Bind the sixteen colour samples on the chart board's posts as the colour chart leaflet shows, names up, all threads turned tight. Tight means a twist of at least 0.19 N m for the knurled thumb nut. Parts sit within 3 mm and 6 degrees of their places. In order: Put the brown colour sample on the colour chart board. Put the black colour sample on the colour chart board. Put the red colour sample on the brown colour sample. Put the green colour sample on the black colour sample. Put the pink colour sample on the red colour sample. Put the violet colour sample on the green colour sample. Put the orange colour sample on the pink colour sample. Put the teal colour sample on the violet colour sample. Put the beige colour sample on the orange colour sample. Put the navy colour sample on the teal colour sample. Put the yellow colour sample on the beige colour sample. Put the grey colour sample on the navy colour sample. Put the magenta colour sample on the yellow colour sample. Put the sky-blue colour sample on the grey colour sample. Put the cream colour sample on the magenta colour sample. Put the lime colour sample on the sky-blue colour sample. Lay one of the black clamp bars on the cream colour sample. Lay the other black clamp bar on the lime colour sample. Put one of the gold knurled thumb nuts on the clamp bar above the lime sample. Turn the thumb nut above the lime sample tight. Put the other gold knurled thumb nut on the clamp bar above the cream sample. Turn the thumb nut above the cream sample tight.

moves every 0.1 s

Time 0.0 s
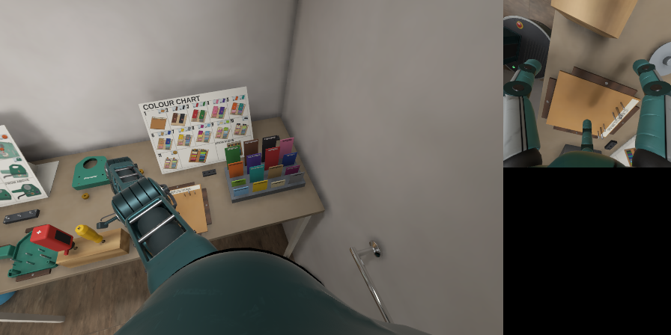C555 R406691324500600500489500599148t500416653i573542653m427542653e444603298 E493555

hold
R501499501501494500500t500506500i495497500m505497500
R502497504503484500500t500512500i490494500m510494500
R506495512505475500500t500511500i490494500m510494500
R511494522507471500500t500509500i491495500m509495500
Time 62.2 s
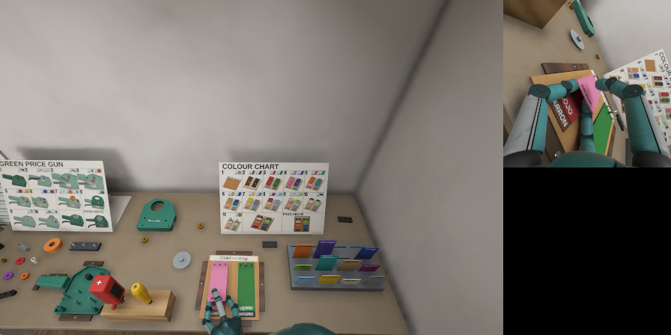C543 R468702311458522588576456548031t500477653i521512653m479512652e477651218 E445543

R500500499t500501500
R498500495
R496499489
R496497482
R498495479501500499500
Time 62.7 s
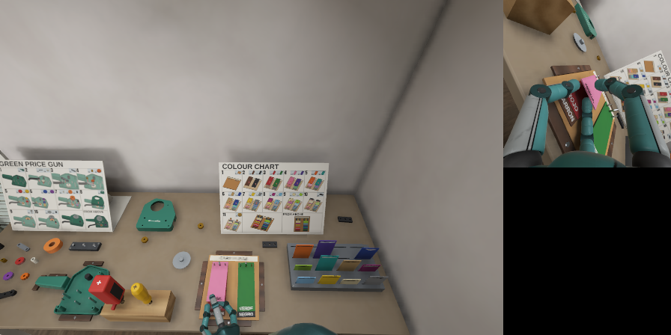C543 R467701305458523588576456548029t500478653i520511652m480511652e474650215 E445543

R499491482501498498500
R502487489503494494500
R509488500507486485500
R518491509510478475500
R533491519513474469500
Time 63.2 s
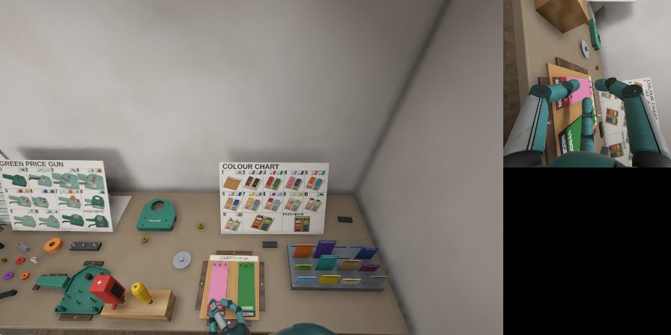C543 R472696304444526578547432556028t500478653i520511652m480511652e472650217 E445543

R545489525513473466500
R552487529513473464500
R554485529511474465500
R555482529510475466500
R555480528508475467500
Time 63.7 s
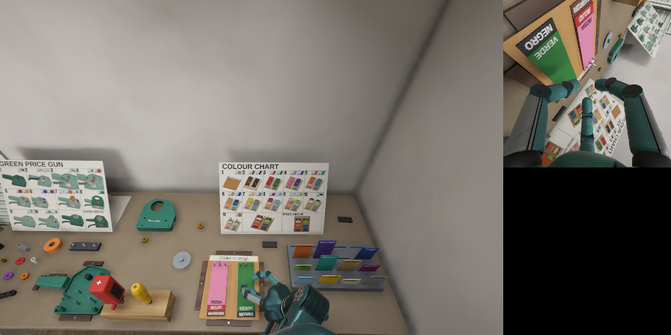C543 R500688317435551556470415543028t500478653i520511652m480511652e490653239 E445543

R555478527506475468500
R553477525504476470500
R552474524503477471500
R551472524501477471500
R550471524499477471500
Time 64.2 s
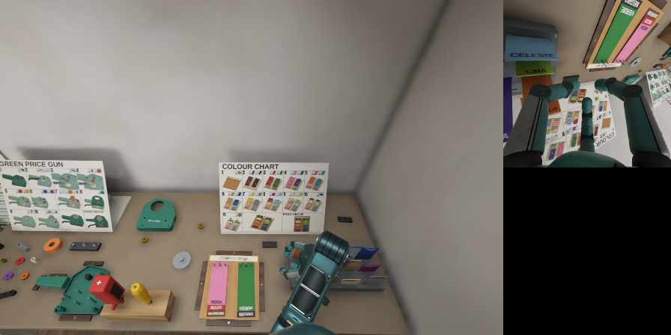C543 R529676329452581533417445513028t500478653i520511652m480511652e506647262 E445543

R550471524497477471500
R550473525495476470500
R548477526493474469500
R544486527491473469500
R536494526491474471500
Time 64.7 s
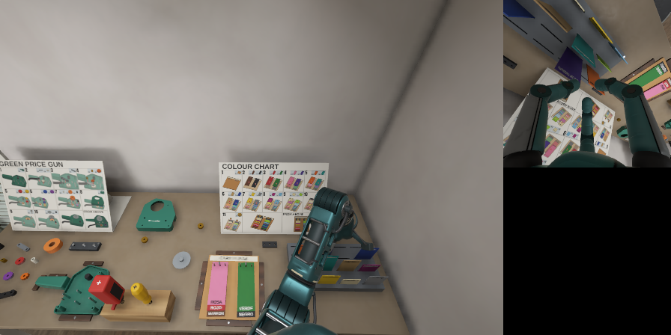C543 R556665342493600507404495472028t500478653i520511652m480511652e513636280 E445543

R523501518492479477500
R510505510493484484500
R502505504495490490500
R500503501497494494500
R499502500
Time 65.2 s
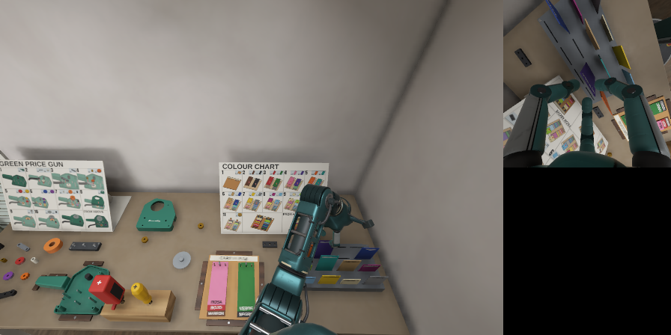C543 R561666346515599497413511451028t500478653i520511652m480511652e510635284 E445543

hold
hold
hold
hold
R500508500t500504500i498499500m502499500
R499515501t500505500i496498500m504498500
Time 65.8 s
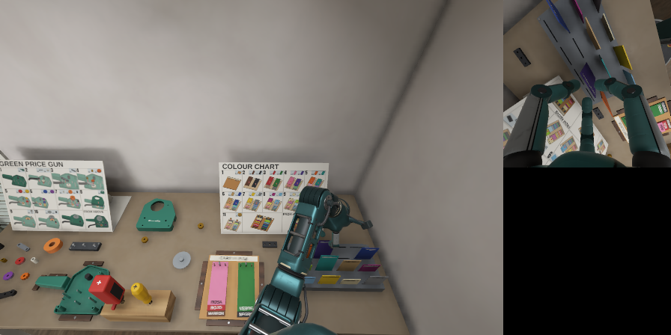C543 R561669346515599497413511451026t500480653i519511652m481511652e510635283 E445543

R499519501t500505500
R499518502t500505500i496498500m504498500
R500514502t500505500i496498500m504498500
R500508501499499500500t500505500i496498500m504498500
R500503500t500505500i496498500m504498500
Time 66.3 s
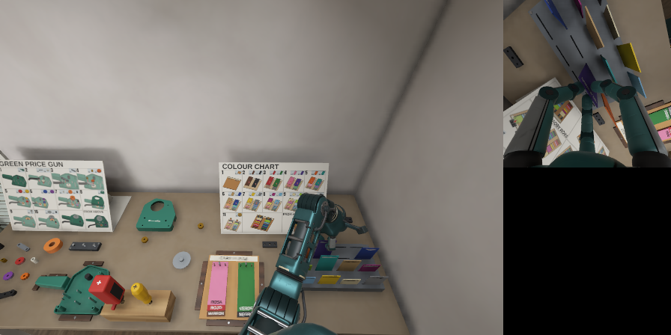C543 R561676347514599496414511450012t500487653i513508652m487508652e509636282 E445543

Rt500505500i496498500m504498500
Rt500505500i496498500m504498500
Rt500505500i496498500m504498500
Rt500503500i498499500m504498500
R500499500t500500499i500500499m504498500
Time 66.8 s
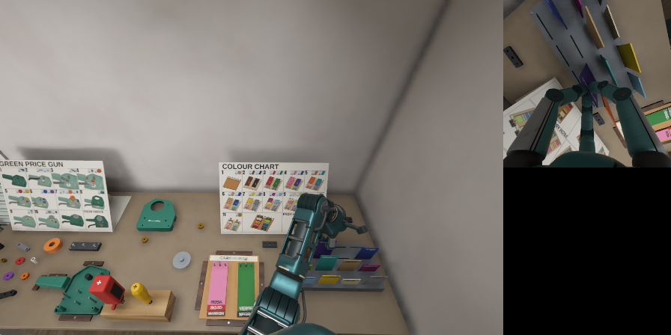C543 R561676347515599496414511450003t500492653i511506653m491505653e509636282 E445543

R500491500i500500499m505497500
R500479499t500508496i491495495m508496495
R503465495500495499500t500521488i475486483m522487482
R504457490500489502500t500531478i464479468m533481466
R489461483501487513500t500533475i462478463m536479462
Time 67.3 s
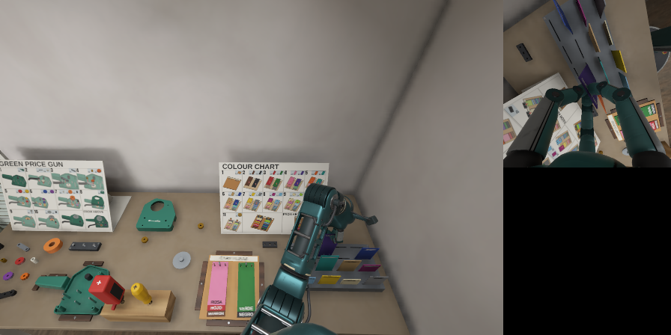C543 R561660344512599498419509442000t500495652i508505651m494503651e511635282 E445543

R469470478503489525500
R455486476504498533500
R448501476503508538500
R449515478501518539500
R454524480499526538500
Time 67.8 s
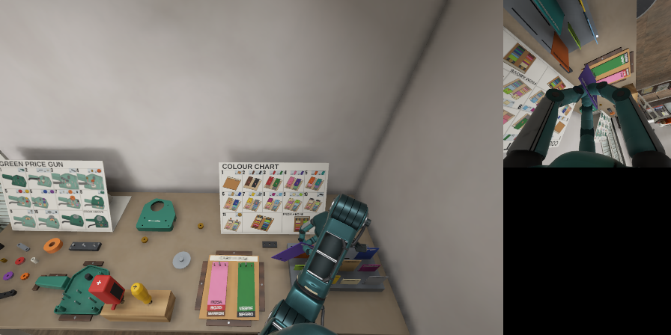C543 R535659332454588509421464450000t500495652i508505651m495503651e516637276 E445543

R460530482497532536500
R465532484495535533500
R468530485493535532500
R468527484492534532500
R469524483491533532500
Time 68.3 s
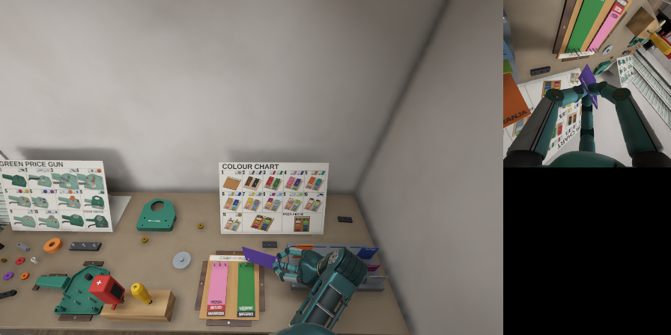C543 R516673324426552542444417503000t500495652i508505651m495503651e507648257 E445543

R470521483490533533500
R472519482489532533500
R473519481488531533500
R474518481487531533500
R474518482487531532500
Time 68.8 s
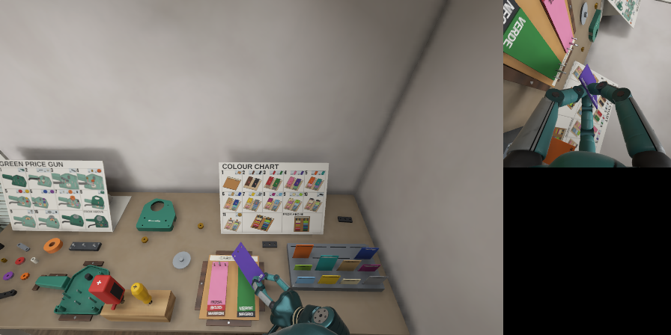C543 R501682316440522577514408537000t500495652i508505651m494503651e490653238 E445543

R475518483487531532500
R477517484488531532500
R481516487489529531500
R486515490490527529500
R492512495491522523500
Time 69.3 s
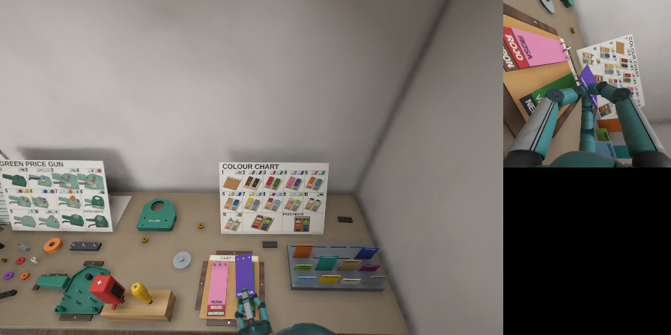C543 R492691309478516596577442527000t500495652i508505651m494503651e470651223 E445543

R496509498493516516500
R499505499497509509500
R500502499499504504500
R500501500
hold
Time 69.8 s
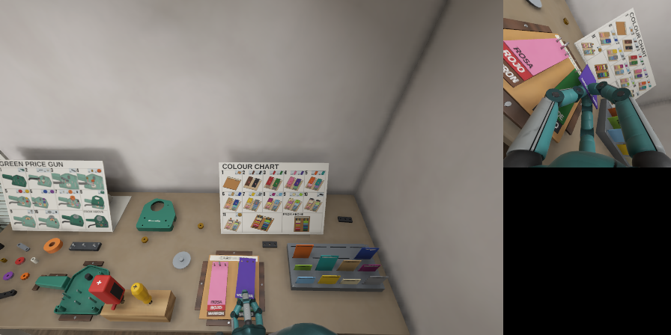C543 R492693309488519597586453520000t500495652i508505651m494503651e465649219 E445543

hold
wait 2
R500500501500498500500
R500501501500497500500
R500502501500497499500
R500502501500498499500
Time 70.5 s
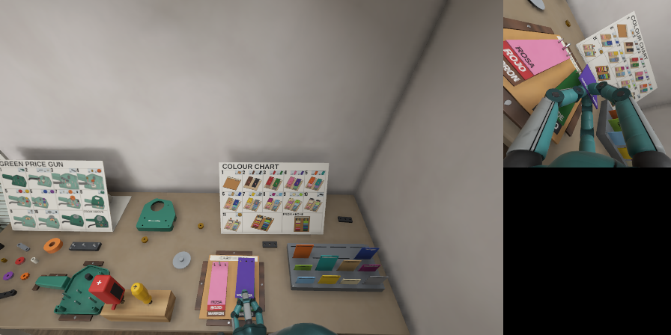C543 R492693309484519597585453523000t500495652i508505651m494503651e467650220 E445543

R500504501
R500506500500499500500
R500507500
R500506500
R500505501
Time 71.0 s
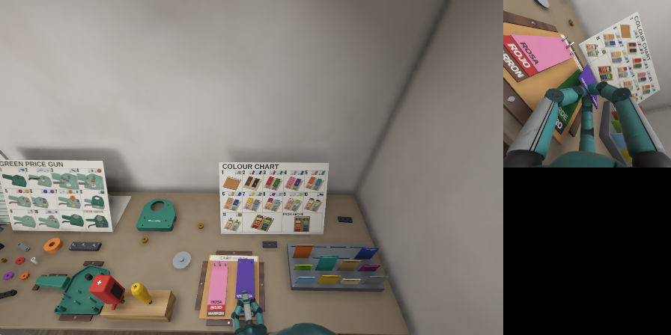C543 R492696310483519597585452524000t500495652i508505651m495503651e468650222 E445543

R500505501
R500507501499500499500
R500509501498500499500
R500509501498500499500
R500509500498500499500
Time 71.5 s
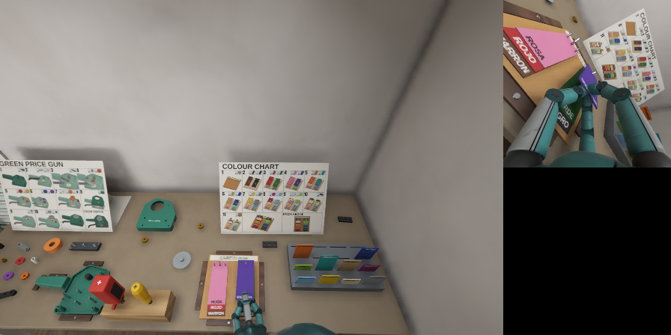C543 R492700310483521596584452525000t500495652i508505651m495503651e470651222 E445543

R500506500
hold
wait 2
Rt500517489i479488485m520488484
Rt500500499i499500500m501500500
Rt500499500i501500500m499500500
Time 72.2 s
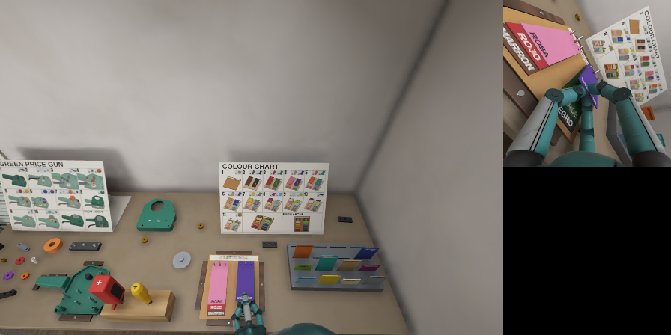C543 R492702310483522596584452526000t500494652i509505652m494504652e470651222 E445543

Rt500499500i501500500m499501500
Rt500499499i501500499m499501499
Rt500498499i501501499m498501499
Rt500490500i507504500m493504500
Rt500484501i512507500m489506501
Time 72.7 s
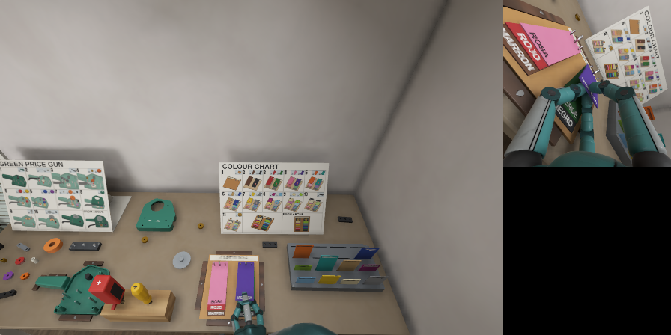C543 R492702310483522596584452526007t500489651i512507652m490506651e470651222 E445543

Rt500488501i510506501
Ri504502501
hold
Ri498499500
R499500498
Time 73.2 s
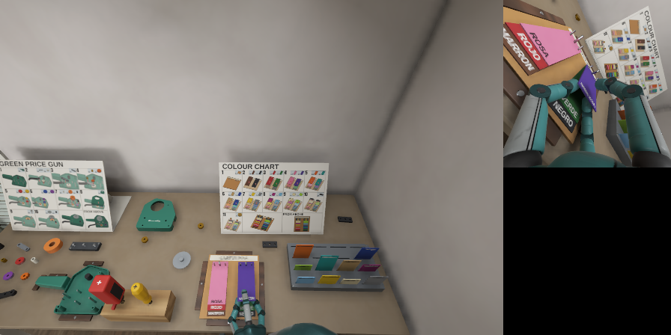C543 R492702310483522596584452526029t500477652i520512653m481511652e470651222 E445543

R497500494
R496498489
R497496485
R499493484500499499500
R500489487500497497500
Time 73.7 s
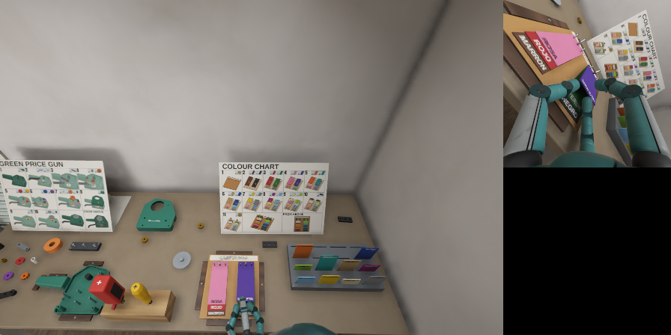C543 R491700304483522596583451526028t500477652i520511652m481511652e465649222 E445543

R503488493501489492500
R508491500501479483500
R515491508502471474500
R522490515503468469500
R527489520504468467500
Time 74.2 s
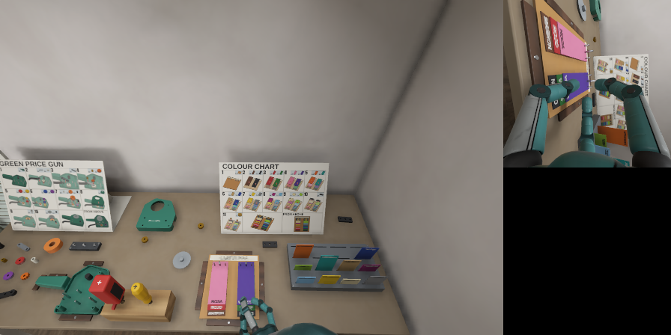C543 R495695305456531584545426550028t500477652i520511652m481511652e476652228 E445543

R529489524504468465500
R529488527504469465500
R529485529503470464500
R530482530502471464500
R530480530501471464500
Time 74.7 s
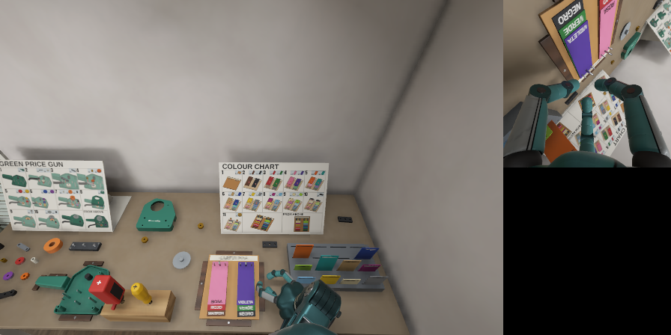C543 R511688318444561556461421548028t500477652i520511652m481511652e495653245 E445543

R530477530499470464500
R530474530496471464500
R530472529493472464500
R529471528490472464500
R528474527489472464500
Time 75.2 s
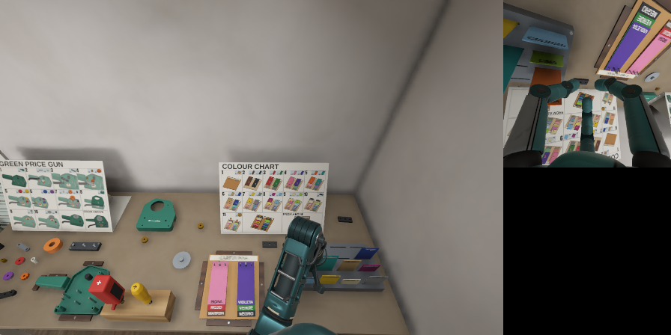C543 R528675333474594524405471513028t500477652i520511652m481511652e502646268 E445543

R526479526489473464500
R523487522489473464500
R518496518488474466500
R511503512489477471500
R505507506492482478500
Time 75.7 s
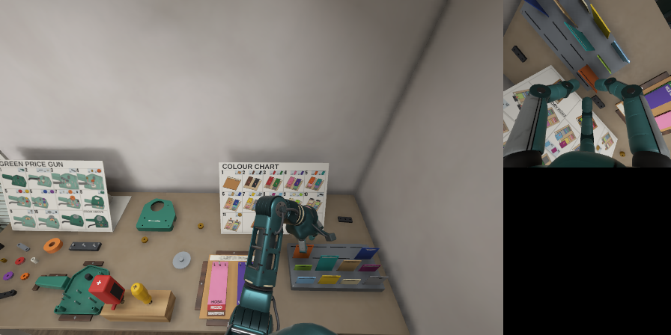C543 R541669344529596504410528466028t500477652i520511652m481511652e495643276 E445543

R502508502495488485500
R501506500497493491500
R500504500498496495500
hold
hold
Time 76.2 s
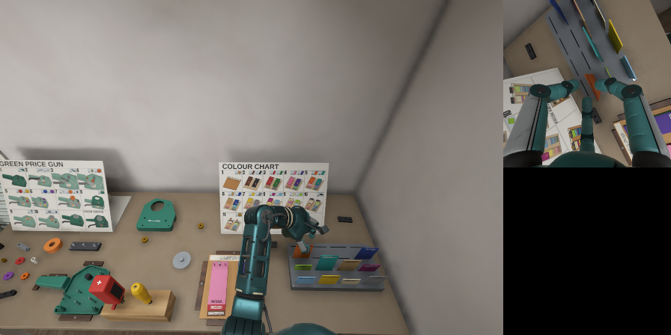C543 R541671344544590502421539452028t500477652i520511652m481511652e493645272 E445543

hold
hold
hold
R500507500t500505500i496498500m504498500
R500514500
R500518500t500505500i496498500m504498500
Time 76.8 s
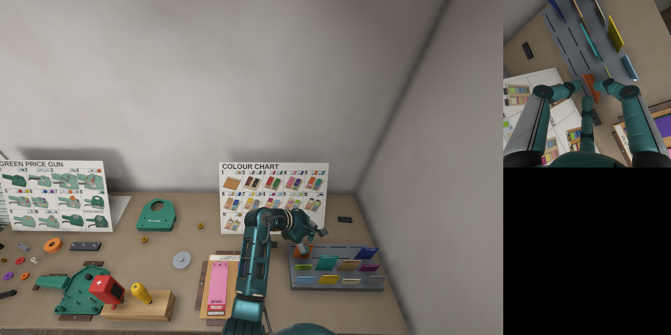C543 R541675344543590502421539452021t500481653i517510653m484509653e493645271 E445543

R500518500t500505500i496497500m504497500
R500514500t500505500i496497500m504497500
R499508500t500505500i496497500m504497500
R499503500t500505500i495497500m505497500
R500501501t500505500i495497500m505497500
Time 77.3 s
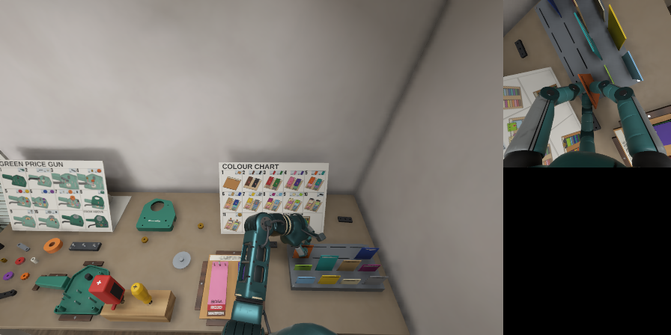C543 R541680344543590502421539453007t500489653i511506653m489506653e492646270 E445543

Rt500505500i495497500m505497500
Rt500505500i499499500m505497500
Rt500502499i497498498m502499498
R500498500t500513492i481489487m517490488
R500489500t500524483i467481472m530483473
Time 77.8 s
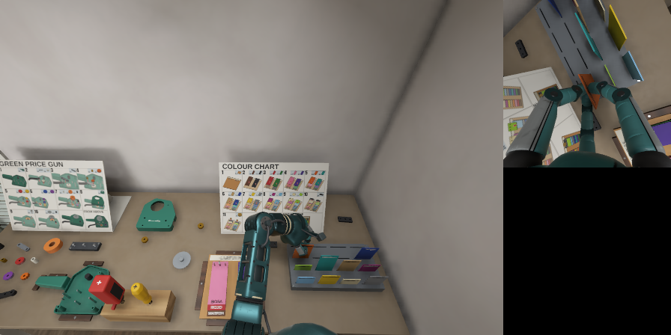C543 R541680345543590502421539452000t500493652i509505652m494504652e492646271 E445543

R500479500501502501500t500531476i461477460m537479462
R498473499503508508500i462478462
R496472497507514518500
R487481492509521528500
R477493488510525536500
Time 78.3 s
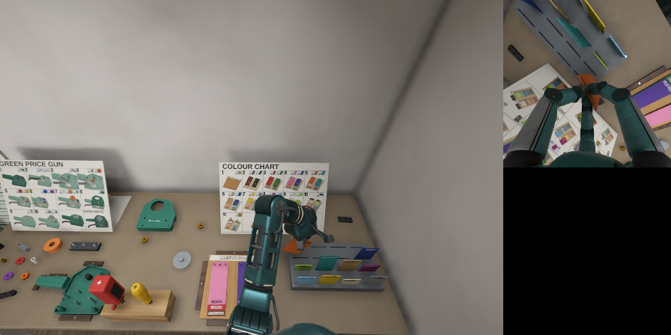C543 R536668342515599506404516477000t500494651i508505652m495503651e496642276 E445543

R468507486511525539500
R463517484511525541500
R459524482510525542500
R457526481509525541500
R453526480506527541500
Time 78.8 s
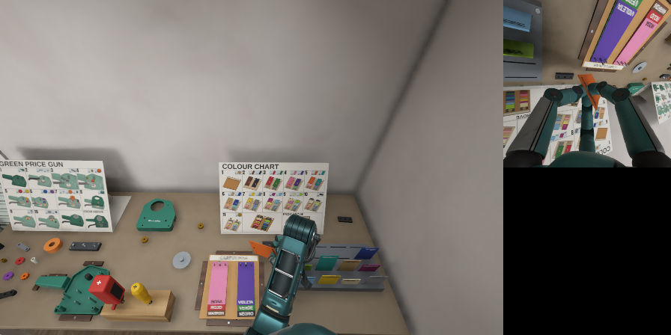C543 R514678335453582533418446518000t500494651i508505652m495503651e501646266 E445543

R451524480502528541500
R451521479497528540500
R452518477493528540500
R452516476489528540500
R453514475486527540500
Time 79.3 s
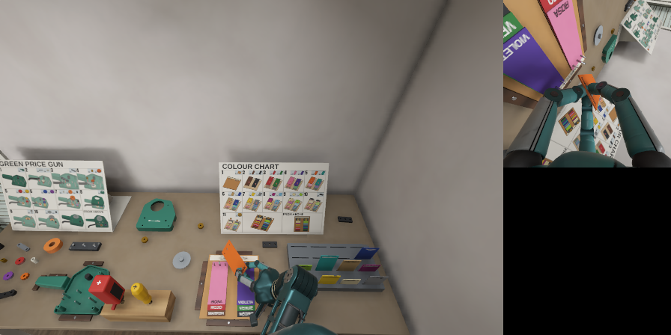C543 R487686324431542559491415551000t500494651i508505652m495503651e492653245 E445543

R456513475485526539500
R459513477485527538500
R464514481486529536500
R471513485488529532500
R482511490491524525500
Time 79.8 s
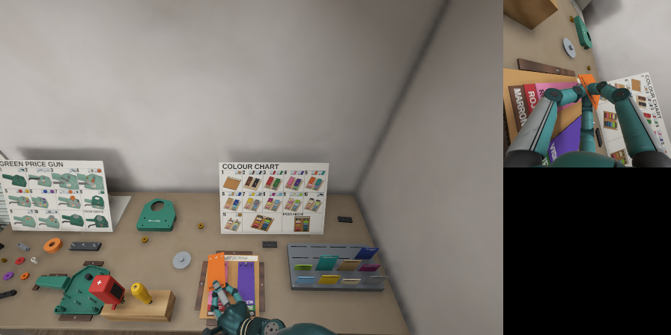C543 R469692315449519584566447553000t500494651i508505652m495503651e480652224 E445543

R492509494493518517500
R498506497495511510500
R500503499498505504500
hold
hold
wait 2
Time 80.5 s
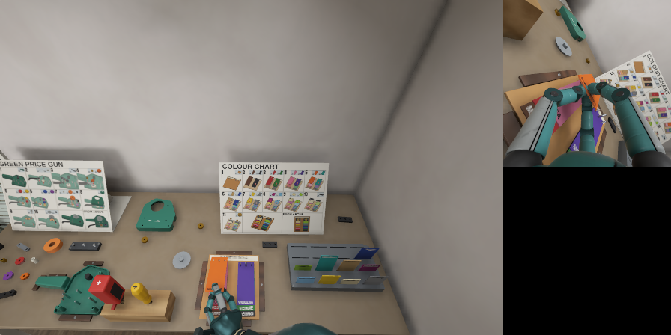C543 R469694314458518589579458545000t500494651i508505652m495503651e477651218 E445543

hold
R500503501
R499505501500500501500
R499506501
R499505501
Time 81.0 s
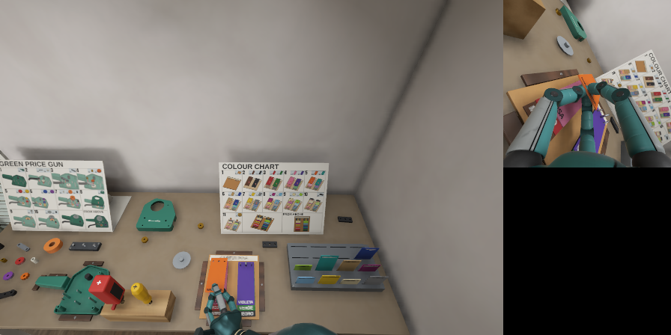C543 R468696315458517589579459545000t500494651i508505652m495503651e477651218 E445543

R500505500
R500505500
R500505501
R500505502
R500506501499500498500
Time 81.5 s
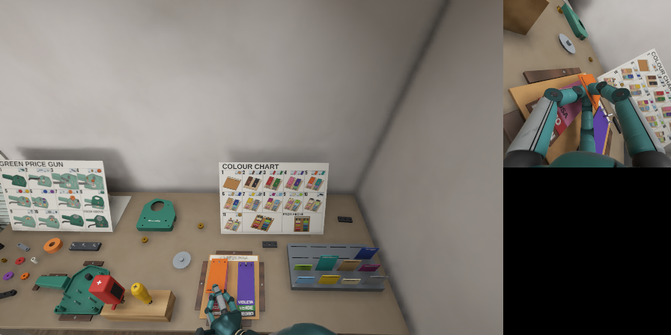C543 R468698315458517589579459545000t500494651i508505652m495503651e478651220 E445543

R500507500498499496500m535480464
R500508501497499496500
R500508501497499496500
hold
R501502501499500499500
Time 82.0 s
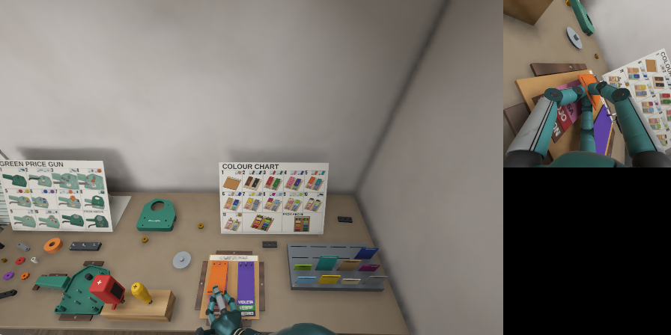C543 R468702315458523588576456548000t500494651i508505652m495503651e479652220 E445543

R500501501
hold
Rt500528478i463479463
Rt500519486i472484476m526485477
Rt500500497i493496493m505497494
Rt500485501i509505500m488507501
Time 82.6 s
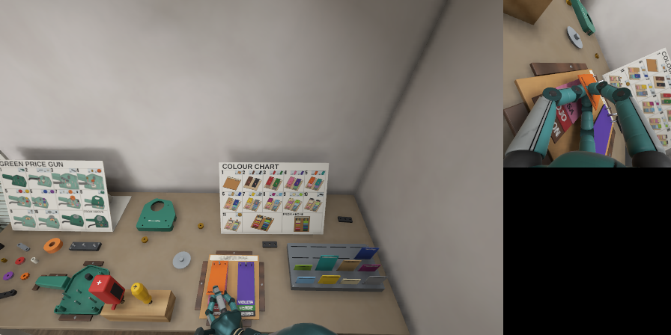C543 R468702315458523588576456548000t500492650i509505651m494503650e479652220 E445543

Rt500485502i512507501m485509502
Rt500486503i513507502m484509503
Ri507504502m491505502
Rt500498500i502501500m498501500
R500500499
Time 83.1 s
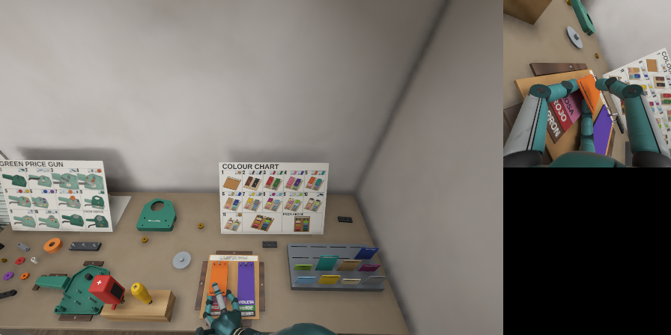C543 R468702315458523588576456548030t500477652i520512652m480512652e479652220 E445543

R498499495i499499500m501499500
R496499489
R497498482
R498495479
R499491482501498498500
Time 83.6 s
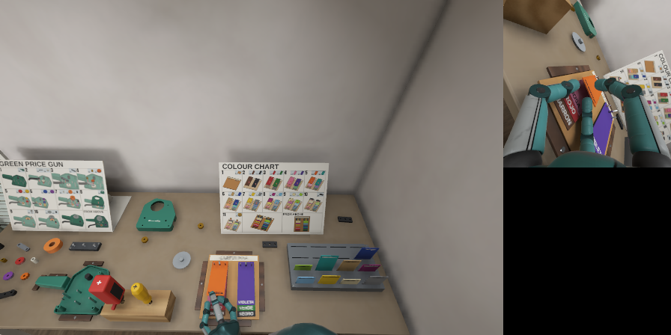C543 R467700308458524588576456548028t500477652i520511653m480511652e475650215 E445543

R501488488502495495500
R507488497507487488500
R515490505511479479500
R528490514513474472500
R540489519514472469500
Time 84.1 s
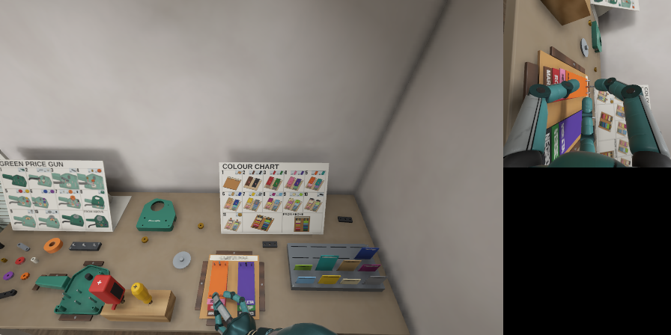C543 R475694308440528575537427557028t500477652i519511653m481511652e477652221 E445543

R549488523514472467500
R554487524513472466500
R555484524512473466500
R555482523511474466500
R554480522509474468500
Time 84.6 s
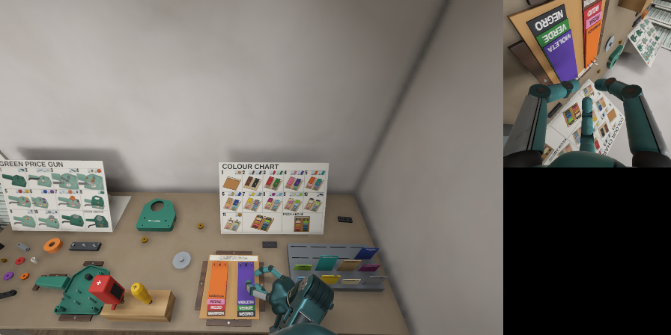C543 R503687319432554550461416538028t500477652i519511653m481511652e493653244 E445543

R554477521507475468500
R554475519504475469500
R553473518502475470500
R552472517500476470500
R552472516498476469500
